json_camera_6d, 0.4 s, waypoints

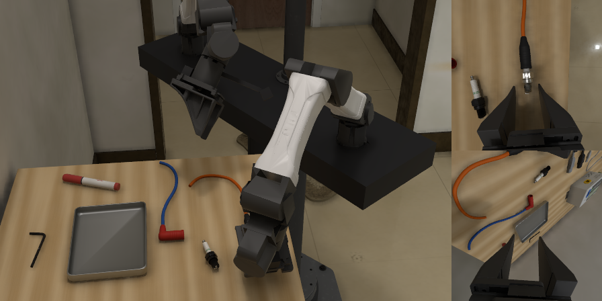R -47 -38 1329, -42 91 -5, -18 -14 -97, 42. L 58 178 1262, -7 54 84, 98 -10 15, 40. Camera 901, -2 -81 -58
{"right": {"position": [-0.047, -0.038, 1.329], "rotation": [0.890, 0.398, -0.221, -0.180, -0.138, -0.974], "gripper": 0.042}, "left": {"position": [0.058, 0.178, 1.262], "rotation": [-0.169, -0.836, 0.522, 0.983, -0.103, 0.154], "gripper": 0.040}}

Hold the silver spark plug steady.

{"right": {"position": [-0.047, -0.038, 1.328], "rotation": [0.892, 0.396, -0.220, -0.179, -0.139, -0.974], "gripper": 0.042}, "left": {"position": [0.059, 0.183, 1.267], "rotation": [-0.169, -0.836, 0.522, 0.983, -0.103, 0.154], "gripper": 0.040}}
